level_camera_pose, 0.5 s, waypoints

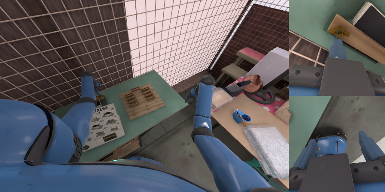R 369 677 439, 0 100 0, 97 0 -24, 94. L -429 769 593, -2 100 6, -59 4 -81, 0. Base. Camera 879, 0 81 59, 100 0 0
R592669360500600500597500476094 L393692398498600506441504419000 B500500500

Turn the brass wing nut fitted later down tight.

L403692400497600507464505407000
